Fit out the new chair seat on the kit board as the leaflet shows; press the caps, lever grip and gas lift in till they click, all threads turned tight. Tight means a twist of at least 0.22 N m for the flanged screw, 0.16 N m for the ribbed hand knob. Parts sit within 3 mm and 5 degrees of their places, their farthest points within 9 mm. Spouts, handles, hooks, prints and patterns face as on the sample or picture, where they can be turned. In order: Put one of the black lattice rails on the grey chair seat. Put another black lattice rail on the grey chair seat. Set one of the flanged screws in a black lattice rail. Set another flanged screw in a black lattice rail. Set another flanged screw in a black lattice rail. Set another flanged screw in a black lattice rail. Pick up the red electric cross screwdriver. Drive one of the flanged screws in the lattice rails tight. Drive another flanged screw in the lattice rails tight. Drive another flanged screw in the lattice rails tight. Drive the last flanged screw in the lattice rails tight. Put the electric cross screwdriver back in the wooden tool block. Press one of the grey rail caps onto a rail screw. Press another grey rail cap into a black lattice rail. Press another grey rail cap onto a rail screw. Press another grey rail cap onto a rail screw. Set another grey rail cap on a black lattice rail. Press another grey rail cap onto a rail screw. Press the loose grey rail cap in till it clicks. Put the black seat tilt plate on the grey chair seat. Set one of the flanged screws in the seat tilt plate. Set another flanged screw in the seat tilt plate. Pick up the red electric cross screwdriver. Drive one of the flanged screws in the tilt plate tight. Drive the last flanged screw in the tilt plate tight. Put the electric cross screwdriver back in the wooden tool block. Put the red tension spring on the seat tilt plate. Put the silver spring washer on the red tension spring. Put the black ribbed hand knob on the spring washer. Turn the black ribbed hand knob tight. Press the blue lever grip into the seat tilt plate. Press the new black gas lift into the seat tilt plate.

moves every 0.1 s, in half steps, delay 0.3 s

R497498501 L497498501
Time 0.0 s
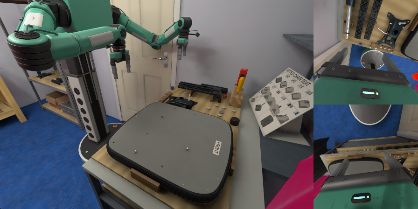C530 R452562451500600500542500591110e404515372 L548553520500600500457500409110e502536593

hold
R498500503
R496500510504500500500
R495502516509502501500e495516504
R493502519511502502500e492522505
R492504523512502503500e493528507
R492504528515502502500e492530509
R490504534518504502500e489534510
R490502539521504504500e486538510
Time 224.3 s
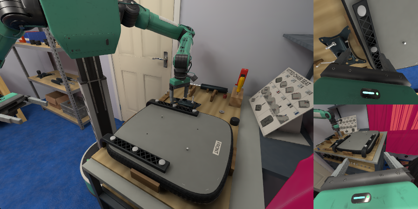C530 R383570369596525492491501400110e278537448 L533595439500600499414499448091e552517527

L540500568500462500500
L535508560500466500500
L528520549500472500500
L517528530502482501500
L506530513
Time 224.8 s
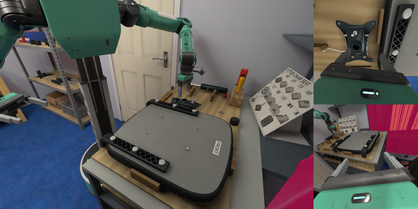C530 R383570369596525492491501400110e278537448 L544595456499600499438499422091e550504542

L499522502
L497510501
hold
hold
hold
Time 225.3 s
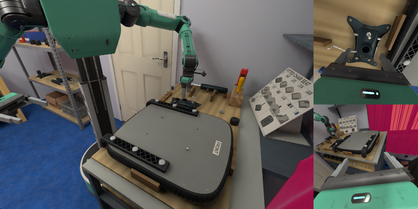C530 R383570369596525492491501400110e278537448 L548602463499600500449499414091e548502545

hold
L498498499
hold
L498498499
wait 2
L497498501
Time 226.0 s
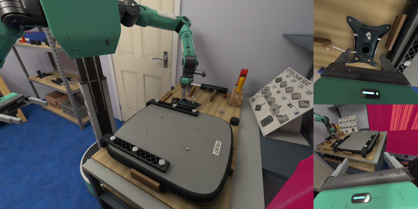C530 R383570369596525492491501400110e278537448 L548602463499600500449499414091e548503545

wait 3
L499510502
L499522502
L497536501
L497540501
L497540501e502520485
L497536501e503514488
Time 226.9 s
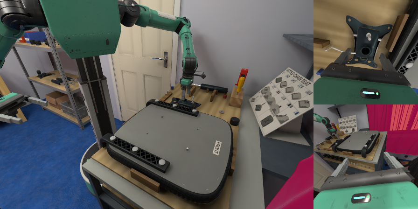C530 R383570369596525492491501400110e278537448 L548606463499600500449499414091e549504544

L498528499
L499518502
L499508502
hold
hold
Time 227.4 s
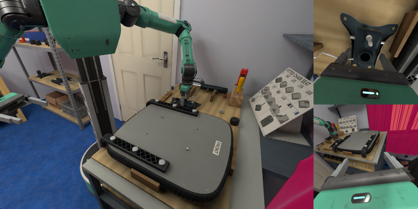C530 R383570369596525492491501400110e278537448 L548615462499600500449499414091e549509541

L498498499498500499460
L498498499498500499460
L499498502500500500460
L497498501500500500490
L497494501500500500490
L497478501500500500490
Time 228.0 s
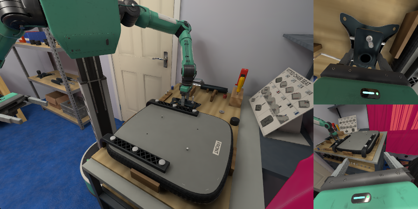C530 R383570369596525492491501400110e278537448 L548616462499600499449499414074e549510541

L497454501
L499418494
L496386488
L490378475
L484388462
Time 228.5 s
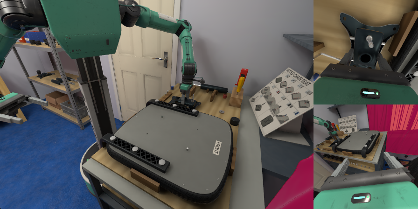C530 R384570369596525492491501400110e278537448 L548611463499600500449499414074e549508542

L478404441
L474420425
L468440409
L466460400
L462476395e518558400
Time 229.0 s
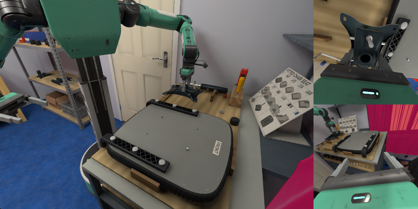C530 R383570369596525492491501400110e278537448 L546587455499600500449500414074e550501543

L462488395e513556397
L462498395e507552391
L463506398e499552390
L463508398e493546391
L463508398e487540390
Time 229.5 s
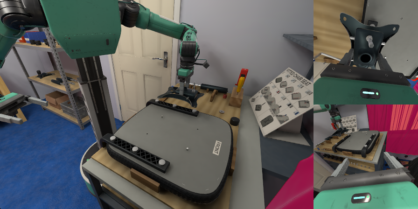C530 R383570369596525492491501400110e278537448 L537579427499600500449500414074e554516521

L463508398e481536391
L463510398e478530393
L465510402e474524396
L468512409e471518404
L475518432e472516428
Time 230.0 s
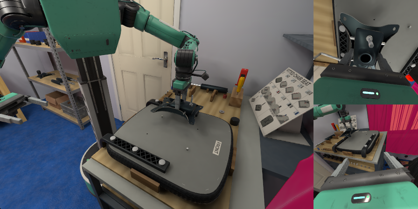C530 R383570369596525492491501400110e278537449 L528584399499600500449500414074e552528492

L481526455e476516452
L491528480e484514476
L498522496e492510490
L501508506e498504499
Le500500500
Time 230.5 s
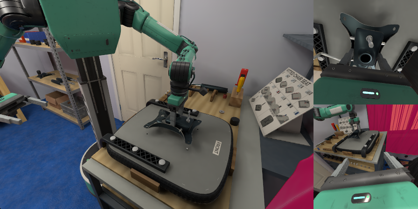C530 R383570369596525492491502400110e278537449 L521591380500600500449500414074e546533471

hold
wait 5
L500490504
hold
hold
hold
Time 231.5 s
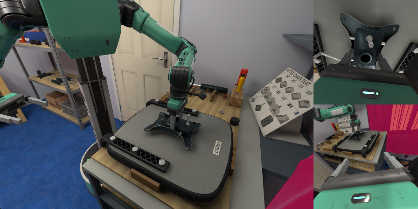C530 R383570369596525492491501400110e278537449 L522594380499600500449499414074e544535471

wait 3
L499500502
L501508503
L500514504501500498500
L499512502
L496514502
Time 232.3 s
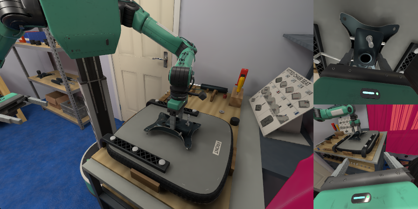C530 R383570369596525492491501400110e278537449 L522595380499600500449499414074e544535471

L500514504
L499506502
hold
L499494502
hold
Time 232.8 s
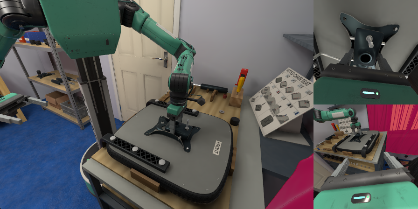C530 R383570369596525492491501400110e278537449 L522601380500600500449499414074e543538471

L501500503500500500512
hold
hold
hold
L499498502
L499480502
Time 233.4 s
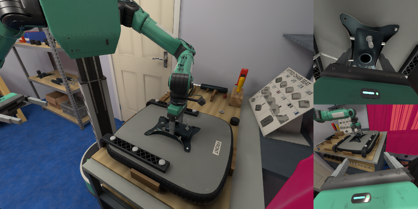C530 R383570369596525492491501400110e278537449 L522601380500600500449500414086e543538471

L498460506
L499448521e519478515
L499452539499500497500e523476531
L500468567498500496500
L501490593498500496500
L500506609498500496500
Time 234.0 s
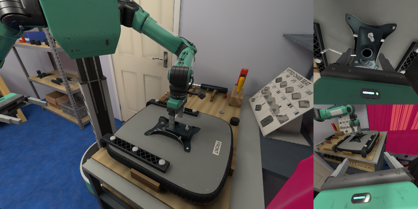C530 R383570369596525492491502400110e278537449 L522593382500600500449500414086e545535472

L498510615498500496500
L498510615498500496500
L498510612498500496500
L498510612498500496500e510466601
L499512613499500494500e506458599
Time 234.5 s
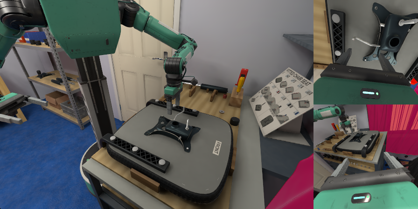C530 R383570369596525492491501400110e278537449 L521592408504600497449499414086e550532494

L498512615
L497510614498500496500
L498510612498500496500
L498510612498500496500
L498512612499500494500
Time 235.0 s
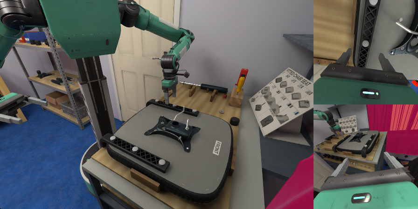C530 R383570369596525492491501400110e278537448 L521595437508600495449500414086e552523521

L498510612499500494500
L498510612498500496500
L498510612498500496500
L497512614498500496500
L498510612496500495500
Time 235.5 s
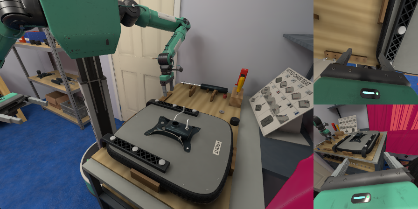C530 R383570369596525492491501400110e278537448 L520599467512599492449500414086e548505545

L498510608498500496500
L498514600499500494500
L497524579
L497532553
L500534526
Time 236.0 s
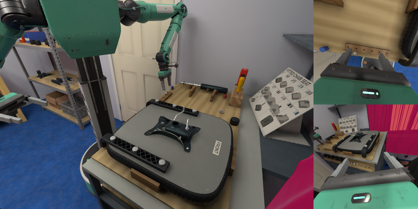C530 R383570369596525492491501400110e278537448 L519602495516598490449499414086e542483557

L499528509
L500516500
hold
hold
hold
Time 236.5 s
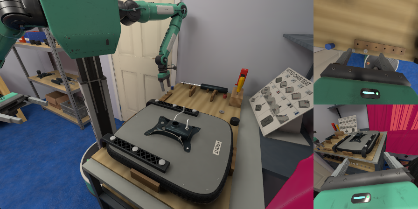C530 R383570369596525492491501400110e278537448 L519610505518598489449500414086e542482557

L500498500498500499500
hold
hold
hold
hold
hold
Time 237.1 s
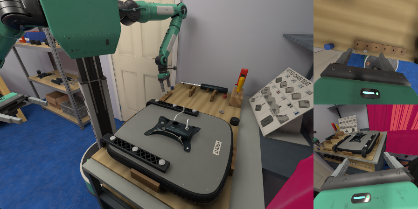C530 R383570369596525492491501400110e278537448 L519610505518598489449499414086e542482557

hold
L498500499
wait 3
L498498499500500500460
L498498499500500500460
L500500500500500500460
L500500500500500500470
hold
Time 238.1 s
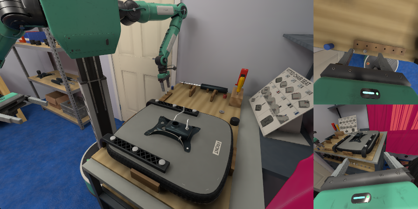C530 R383570369596525492491501400110e278537448 L519610505518598489449499414067e542483557

hold
L498504499
L498518499
L498528499
L498532499
L499530502
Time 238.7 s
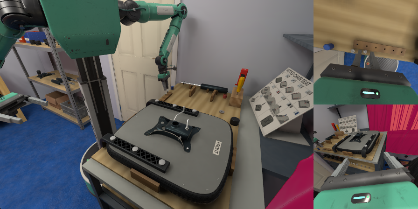C530 R383570369596525492491501400110e278537448 L519611505518598489449499414026e542483557

L497524501
L498514499
L498506499
hold
hold
